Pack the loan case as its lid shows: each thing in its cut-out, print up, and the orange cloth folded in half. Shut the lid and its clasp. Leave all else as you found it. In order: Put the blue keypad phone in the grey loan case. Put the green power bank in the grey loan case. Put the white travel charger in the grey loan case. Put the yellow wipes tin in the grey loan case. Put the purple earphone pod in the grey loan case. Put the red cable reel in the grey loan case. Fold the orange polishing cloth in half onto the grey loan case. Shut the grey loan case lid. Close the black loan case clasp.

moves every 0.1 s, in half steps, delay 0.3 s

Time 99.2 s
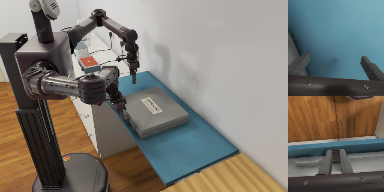C533 R472710513517598509454500589016e455617438 L484700602500600500482500598110e430612648

R498500499
hold
hold
R499500497
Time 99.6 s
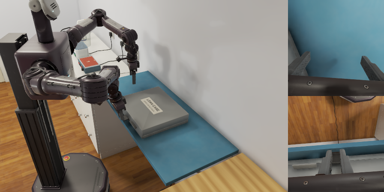C533 R471710514515598508454500589016e456617439 L484700602500600500482500598110e430612648

hold
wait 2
R500510500
R500520500
R504522501
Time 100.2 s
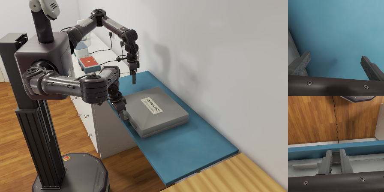C533 R472711513515598508454500589016e456618439 L484700602500600500482500598110e430612648

R508520503
R511518505
R513514506
R511508505
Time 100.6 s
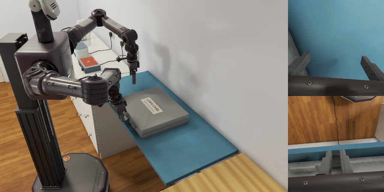C533 R472714514515598508454500589016e456620440 L484700602500600500482500598110e430612648

R507502505
R503500502
R504498501
hold
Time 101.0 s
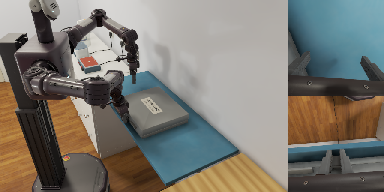C533 R475717515515599508454500589016e457622442 L484700602500600500482500598110e430612648

R500498500
hold
hold
R489482488498500503500
